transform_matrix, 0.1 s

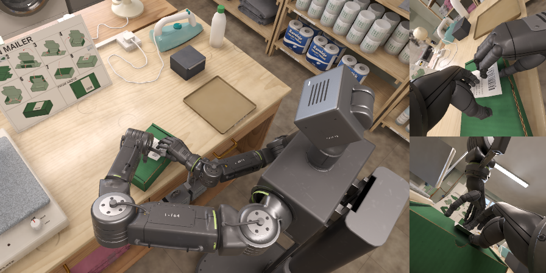R 496 84 947, 80 14 -58, 59 -1 81, 18, tips 12 23 104, 18 53 105, 3 54 105, -11 54 102, -22 55 92. L 528 121 942, -2 12 -99, -56 82 11, 59, tips 13 -3 104, 17 -74 105, 3 -75 105, -10 -76 102, -23 -78 91. Base. Camera 49 502 1945, 31 -47 -83, -76 -65 9
right matrix: -0.107 0.587 0.802 0.496 0.991 -0.006 0.136 0.084 0.085 0.809 -0.581 0.947; gripper: 0.018; thumb: 0.012 0.023 0.104; index: 0.018 0.053 0.105; middle: 0.003 0.054 0.105; ring: -0.011 0.054 0.102; little: -0.022 0.055 0.092
left matrix: -0.831 -0.557 -0.018 0.528 -0.554 0.823 0.124 0.121 -0.054 0.113 -0.992 0.942; gripper: 0.059; thumb: 0.013 -0.003 0.104; index: 0.017 -0.074 0.105; middle: 0.003 -0.075 0.105; ring: -0.010 -0.076 0.102; little: -0.023 -0.078 0.091
base: 0.000 0.000 0.000

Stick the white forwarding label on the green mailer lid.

right matrix: -0.107 0.588 0.802 0.495 0.991 -0.007 0.137 0.084 0.086 0.809 -0.581 0.950; gripper: 0.022; thumb: 0.013 0.019 0.103; index: 0.018 0.055 0.105; little: -0.023 0.057 0.092
left matrix: -0.833 -0.552 -0.032 0.525 -0.550 0.823 0.143 0.122 -0.053 0.137 -0.989 0.934; gripper: 0.061; index: 0.020 -0.077 0.106
